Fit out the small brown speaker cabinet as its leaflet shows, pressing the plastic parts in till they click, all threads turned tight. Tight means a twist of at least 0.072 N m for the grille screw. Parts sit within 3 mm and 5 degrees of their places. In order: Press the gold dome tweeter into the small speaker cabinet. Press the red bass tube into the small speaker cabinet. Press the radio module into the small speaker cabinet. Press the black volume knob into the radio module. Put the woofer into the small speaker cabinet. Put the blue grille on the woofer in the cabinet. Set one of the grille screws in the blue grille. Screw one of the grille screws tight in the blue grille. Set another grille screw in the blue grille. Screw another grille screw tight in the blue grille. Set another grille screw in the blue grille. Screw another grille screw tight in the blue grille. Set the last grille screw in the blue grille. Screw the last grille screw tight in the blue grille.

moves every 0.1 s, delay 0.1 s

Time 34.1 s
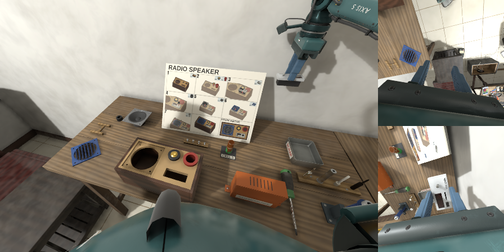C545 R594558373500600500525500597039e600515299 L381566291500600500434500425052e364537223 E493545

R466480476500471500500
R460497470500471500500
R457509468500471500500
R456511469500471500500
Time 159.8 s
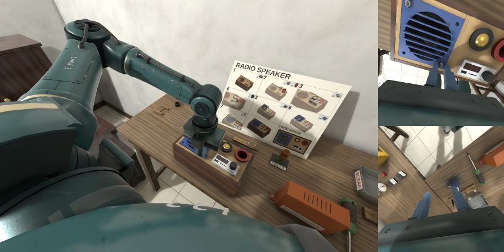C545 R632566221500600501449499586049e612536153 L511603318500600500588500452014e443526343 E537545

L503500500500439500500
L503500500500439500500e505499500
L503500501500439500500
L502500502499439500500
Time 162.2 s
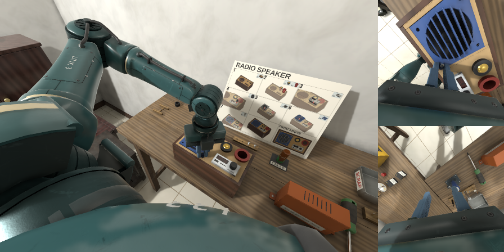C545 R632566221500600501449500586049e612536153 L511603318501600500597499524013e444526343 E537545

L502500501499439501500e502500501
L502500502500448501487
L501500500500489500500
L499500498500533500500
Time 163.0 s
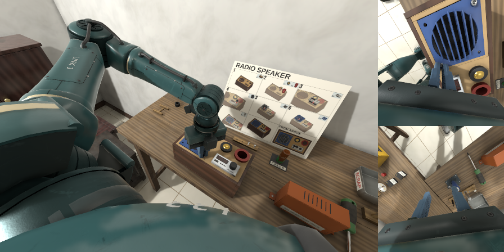C545 R632567221500600501449499586049e612536153 L511603318500600500598500522007e445526343 E537545

L497501500501561500500
L498501501501553500510
L500501500500511500506
L501501499499466500500e501499500
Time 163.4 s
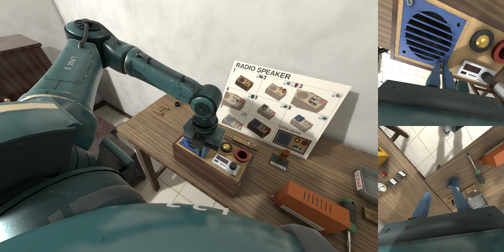C545 R632566221500600501449499586049e612536153 L511603318500600500585500447012e444526343 E537545

L502500500500444500500
L503499500500440500500
L503500500500440500500e502500501
L503500501499439500500
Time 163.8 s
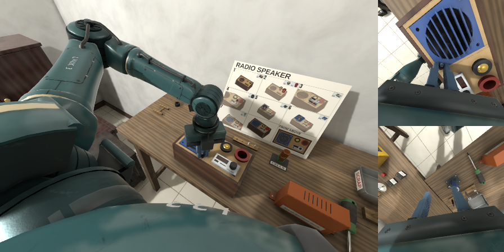C545 R632566221500600501449500586049e612536153 L511603318501600500597499524013e444526343 E537545

L503500502499439500500e502499500
L502500502499447500487
L500500500500488500500
L499500499501533500500
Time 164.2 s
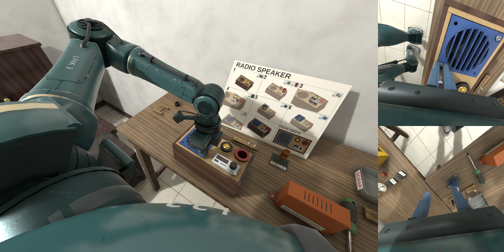C545 R632566221500600501449500586049e612536153 L512603318501600500553500585008e445526343 E537545

L498500498501557500500e500498500
L498500499500561500500
L497500499500561500500
L497500500501560500500e498498499
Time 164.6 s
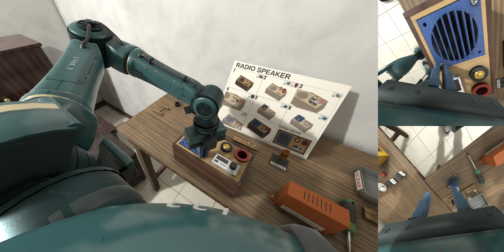C545 R632566221500600501449499586049e612536153 L512604318500600500598500521008e445526343 E537545

L497500501501561499500
L498500501500553499510
L500500500500512500505
L501500500500466500500e502498500
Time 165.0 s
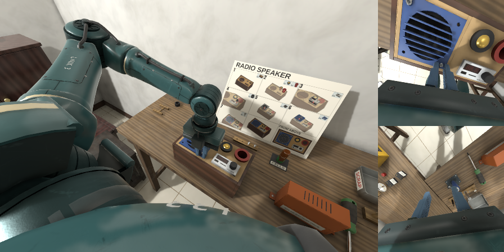C545 R632566221500600501449500586049e612536153 L511603318501600499585499448016e443526343 E537545

L502500500500444500500
L503500500500439500500
L503500500499439500500e505499500
L503500500499439500500
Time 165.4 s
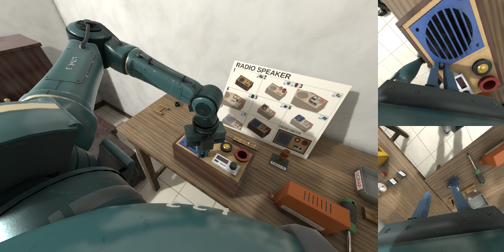C545 R632566221500600501449500586049e612536153 L512603318501600500597499524013e444526343 E537545

L502500501499440500500
L502500502499444501500
L501500502500464501500e503498500
L500500500500486500500
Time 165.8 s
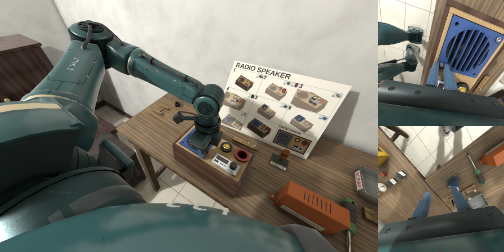C545 R632566221500600501449500586049e612536153 L513603318500600499548500588013e445527343 E537545

hold
hold
L500500500500526500487
L499500499501550500500
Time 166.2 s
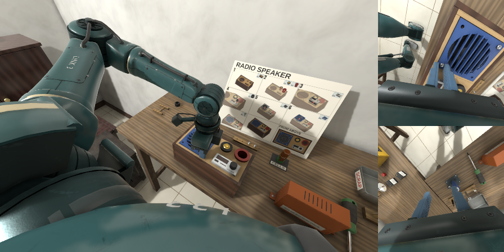C545 R632566221500600501449500586049e612536153 L512603318501600500546500589013e445526343 E537545

L498500498501560500500e499499500
L498500499501560500500
L497500499500561500500e499497499
L497500500500561500500
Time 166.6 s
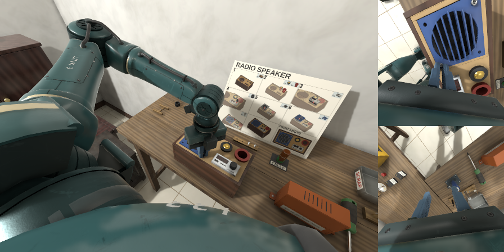C545 R632566221500600501449499586049e612536153 L512603318500600500598500522008e445526343 E537545

L497500501501562500500
L498500501501553499510
L500500500500511500505e500497500
L501500499499466500500
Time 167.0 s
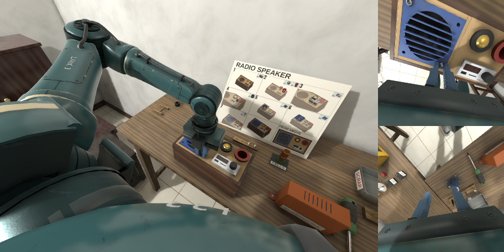C545 R632566221500600501449499586049e612536153 L511603318501600500585499447017e443526343 E537545

L502500500500444500500
L502500500500439500500
L503500500499439500500e505499500
L503500501499439500500
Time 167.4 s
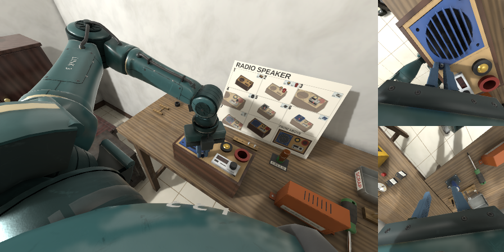C545 R632566221500600501449500586049e612536153 L511603318501600500597499524013e444526343 E537545

L503500501499440501500
L502500501500447501488
L500500500500489500500e500499500
L499500500500534500500
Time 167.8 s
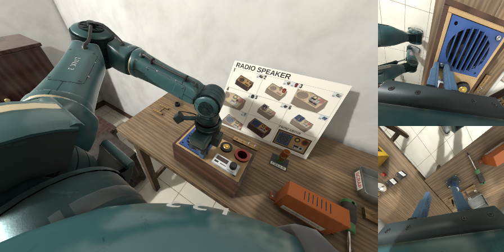C545 R632566221500600501449500586049e612536153 L513603318500600500553500585009e445527343 E537545

L497500499500556500500e499498499
L497500499501561500500
L497500500501561500500
L497500501501561499500e496499499
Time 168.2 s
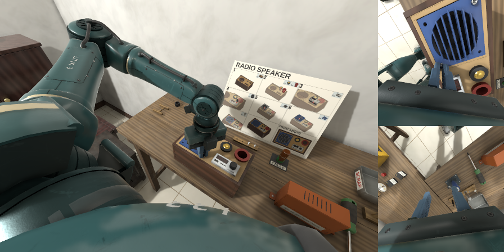C545 R632566221500600501449499586049e611536153 L511603318500600500598500521008e445526343 E537545

L497500501500560499500
L498500502500553500510
L500500501500511500505
L502500500500466500500e503498500
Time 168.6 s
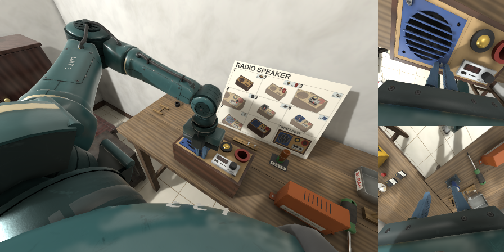C545 R632566221500600501449499586049e612536153 L511603318500600499585500447016e443526343 E537545

L502500499500444500500
L503500499500440500500
L502500500500439500500e504499500
L503500501499439500500
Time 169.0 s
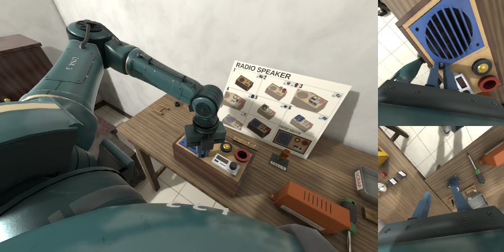C545 R632566221500600501449500586049e612536153 L512603318501600500597499524013e444526343 E537545

L503500501499439500500
L502500501499447500487e502500500
L500500501500488500500
L499500499500534500500
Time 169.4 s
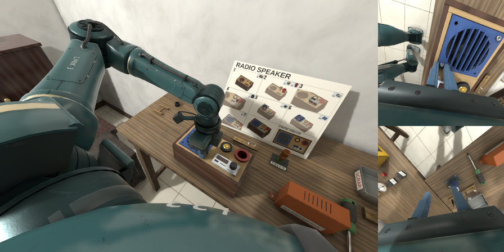C545 R632566221500600501449500586049e612536153 L512603318501600500553500585009e445526343 E537545

L498500499501556500500
L497500499501560500500e500497499
L497500500501561500500
L497500500500562500500
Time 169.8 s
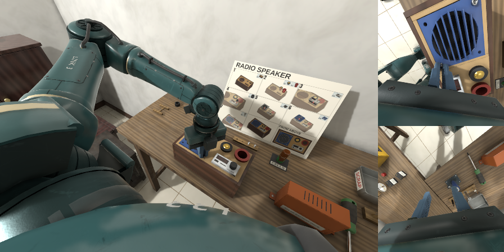C545 R632566221500600501449499586049e612536153 L512603318501600500598500522007e445526343 E537545

L497500501500561500500e498498499
L498500501501552500510
L500500501501511500506
L501501500500467500500
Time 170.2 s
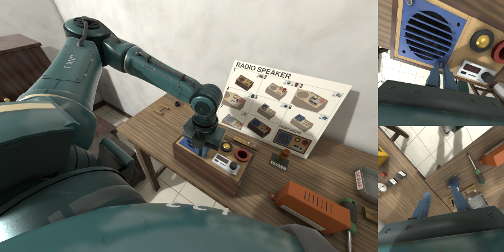C545 R632566221500600501449499586049e612536153 L511603318500600500585500448013e444525343 E537545

L502500500499444500500
L503500499499440500500e502499501
L503500500500439500500
L503500501500439500500
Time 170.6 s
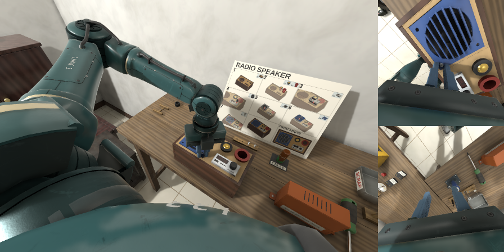C545 R632566221500600501449499586049e612536153 L511603318501600500597500524013e444526343 E537545

L502500501499439500500e501501500
L502500502499443500500
L501500501500464500500
hold
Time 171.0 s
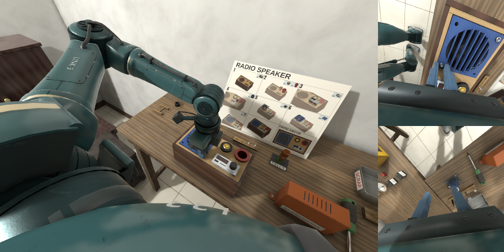C545 R632566221500600501449500586049e612536153 L512603319501600500548500588013e445526343 E537545

L500500500500498501500
L500500500
hold
hold
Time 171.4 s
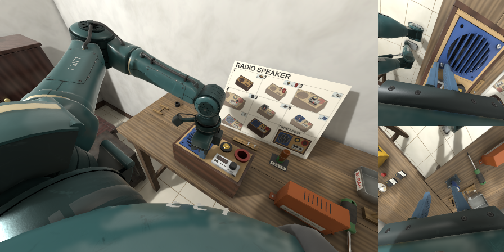C545 R632566221500600501449499586049e612536153 L512603318500600500543500590013e445526343 E537545

hold
L500500500500500500487
hold
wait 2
L500500500500504500500
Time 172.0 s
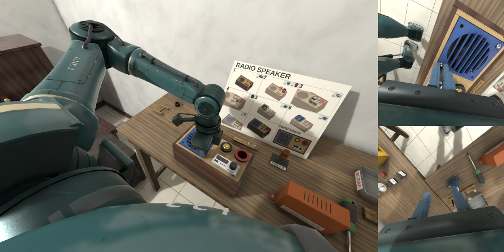C545 R632566221500600501449500586049e612536153 L513603319500600500543500590007e445526343 E537545

L499500499500522499500e499498499
L498500498500542499500
L498500498500552500500
L498500499501554500500e499499500
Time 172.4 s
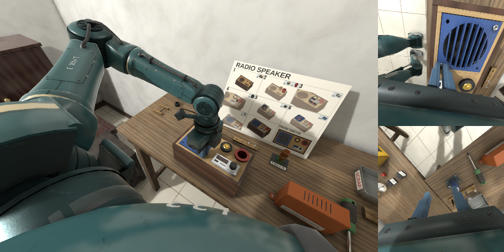C545 R632566221500600501449499586049e611536153 L512603318501600500576499565007e445526343 E537545

L497500499501554500500
L498500500500551500500
L498500500500533500500
hold
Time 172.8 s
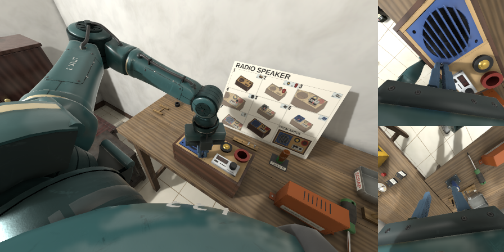C545 R632567221500600501449499586049e612536153 L511604318500600499600500497007e444527343 E537545

hold
hold
L500500500500500500510
L500500500500500500506
hold
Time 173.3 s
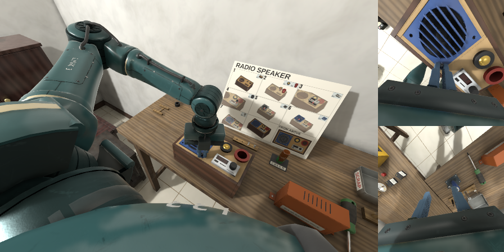C545 R632567221500600501449499586049e611536153 L511604318501600500600499493010e444527343 E537545

hold
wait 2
L502487501500499500500
L506474504500497500504e502485497
L520473511500490500500
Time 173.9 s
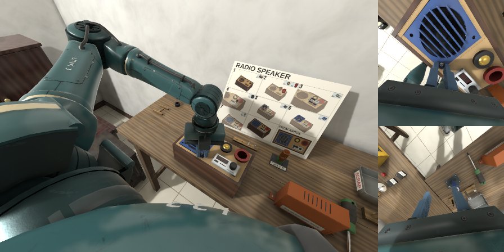C545 R632567221500600501449500586049e612536153 L511602318501600500600499494014e443526343 E537545

L536481518500484500500
L545491523500481501500
L547499525500480501500
L548503525500480500500e544499499
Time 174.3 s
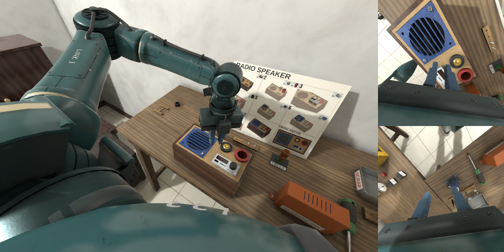C545 R632566221500600501449500586049e612536153 L524593325500600500599500514018e454521343 E537545

L548503525500480499500
L549503526500480499500
L548505526500480500500
L547508525501480500500
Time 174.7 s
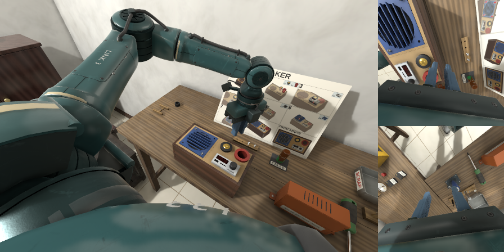C545 R632566221500600501449500586049e612536153 L545594335500600499591500542018e472522342 E537545

L545513524501481500500e544514487
L536524519501481499500e540516487
L525533514500480499500
L513536508500480500500
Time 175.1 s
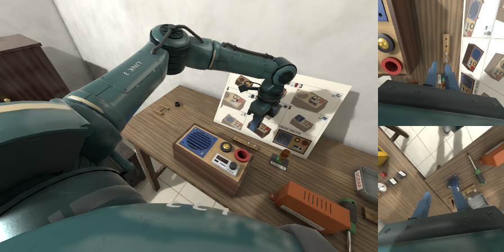C545 R632566221500600501449500586049e611536153 L563599345500600500575500566018e491528337 E537545

L505533504501480500500
L501527501501480500500
L500519500500482500500
L500510500500489500500
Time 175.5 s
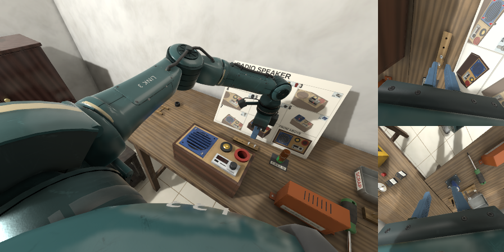C545 R632566221500600501449500586049e612536153 L567613347500600500552500586018e497536334 E537545

hold
hold
hold
L500508501
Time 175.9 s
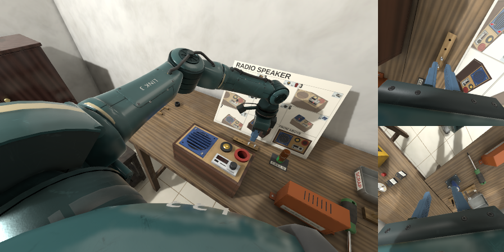C545 R632566221500600501449499586049e612536153 L567616347500600500543500590018e497538334 E537545

L500517501
L500520500
L500517500
L500514500e503504497
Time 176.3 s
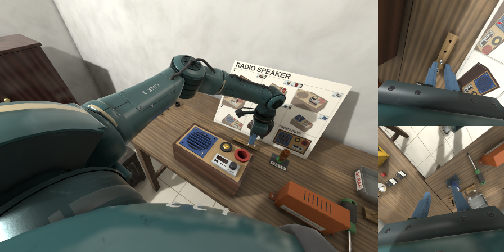C545 R632566221500600501449500586049e612536153 L567622347500600500543500590018e498541333 E537545

L500510499e503503498
L500505500
hold
hold
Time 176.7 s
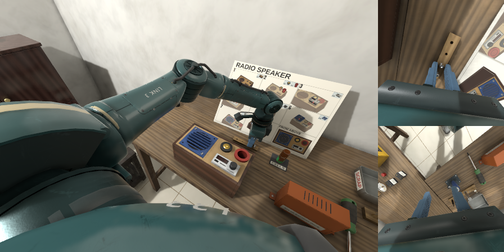C545 R632566221500600501449500586049e611536153 L567626347500600500543500590018e499544333 E537545

L500500500500499500483
hold
L500500499500500500500
hold
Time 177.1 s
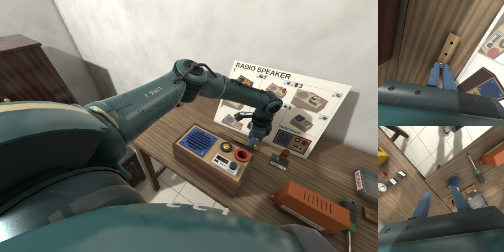C545 R632566221500600501449499586049e612536153 L567626347500600500543500590008e499544333 E537545

hold
hold
L498486500500498500500
L495471499500494500500
L484461496500485500500
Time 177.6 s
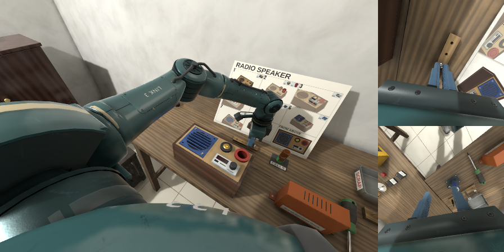C545 R632566221500600501449500586049e611536153 L567624347500600500542500591008e498542333 E537545

L471460493499476500500e467463515
L462463491499471500500e461462514
L456467490499470501500e456469512
L453470489500470501500e453473509
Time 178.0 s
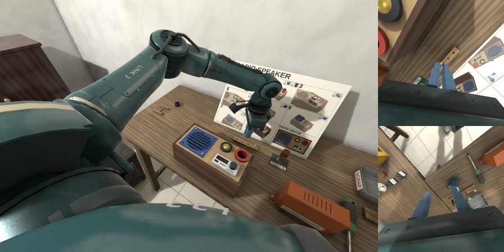C545 R632566221500600501449499586049e612536153 L556607344501600500512500599008e485528339 E537545

L453471489500469501500e453474505
L456474489499469501500e456477501
L459478490499470501500
L464490491499470501500
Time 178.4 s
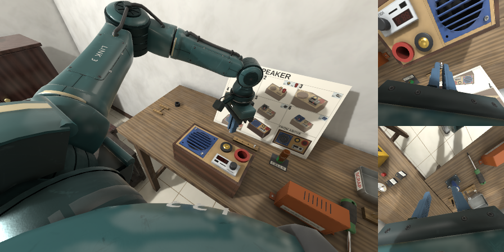C545 R632566221500600501449499586049e612536153 L537595340501600500468500595008e466517342 E537545

L470502493500469500500
L483512496500469500500
L494515499500472501500
L500511500499483501500e505499500
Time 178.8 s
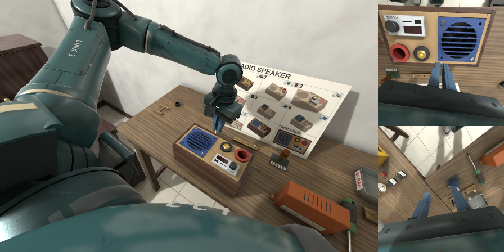C545 R632566221500600501449499586049e612536153 L525594337501600500430500571008e454515342 E537545

L500505500500494500500e501499500
Le500500500
L500500500500500500500
hold
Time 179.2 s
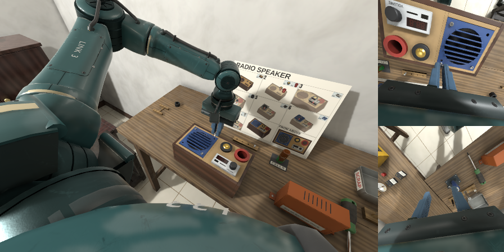C545 R632566221500600501449499586049e612536153 L525597337500600500420500560008e455516342 E537545

L500500500
hold
hold
L500508500
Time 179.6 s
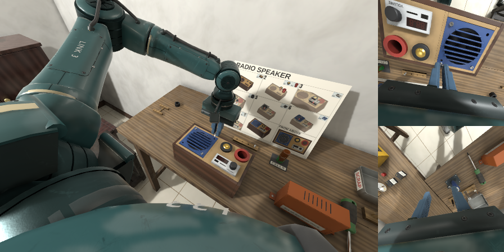C545 R632566221500600501449500586049e612536153 L525597337500600500420500560008e455516342 E537545

L499516500500500501500
L499516500499500501500
L499511499499500501500
hold
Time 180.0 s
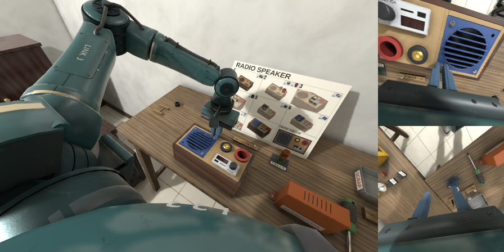C545 R632566221500600501449500586049e612536153 L524603337499600499420500560008e456518342 E537545

L500502500
hold
hold
L501500500500525499500
L502500499501549498500e499502500
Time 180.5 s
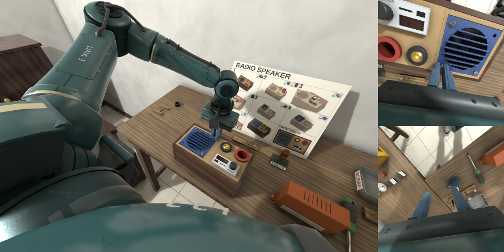C545 R632566221500600501449499586049e612536153 L524603337498600499422499563008e457519343 E537545

L502500498501559498500
L502500498500561499500
L501500498500561500500e500503501
L501500497500561500500
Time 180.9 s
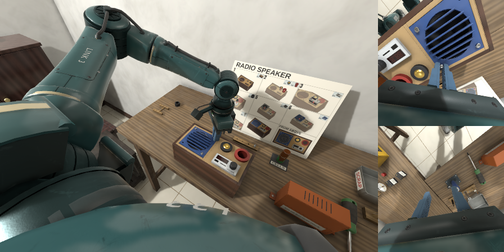C545 R632566221500600501449500586049e612536153 L525603336500600500498500600008e456520343 E537545

L500499497500561500500
L500499498500553500510e499501500
L501499499500511500505
L502499501500466499500
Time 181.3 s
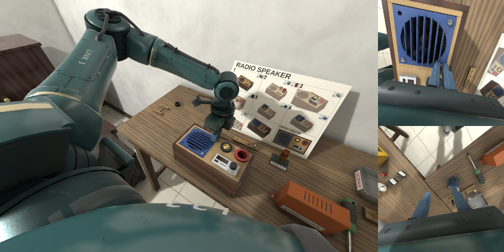C545 R632566221500600501449500586049e612536153 L525603335499600501568500573008e456521343 E537545

L502499502500444499500e502496499
L502499503500439500500
L501499503500438500500
L499500503500439500500e500495499
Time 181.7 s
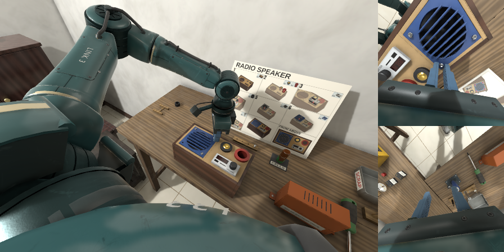C545 R632566221500600501449499586049e612536153 L525603336500600500495500600013e457520343 E537545

L498500503500439500500
L498500502500447500487
L499500500500489500500e499500500
L501500498500533500500
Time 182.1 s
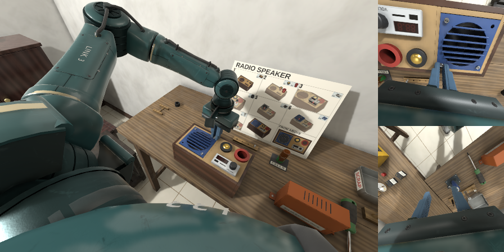C545 R632566221500600501449499586049e612536153 L525603337500600500427499568008e457519343 E537545

L501500497500556500500e499504501
L501500497500561500500e499504501
L500500497500561500500e500501500
L499500497500561500500
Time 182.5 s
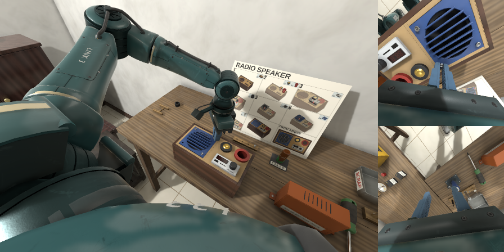C545 R632566221500600501449499586049e612536153 L525603336500600500497500600008e456520343 E537545

L498500497500561500500
L498500498500553500510e497504501
L499500500500511500505
L501500502500467500500e503496499
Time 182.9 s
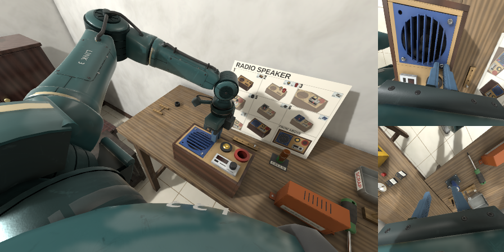C545 R632566221500600501449499586049e612536153 L525603335500600500568500573015e455522343 E537545

L502500502500444500500
L501500503500439500500
L500500503500438500500e501495499
L499500503500439500500
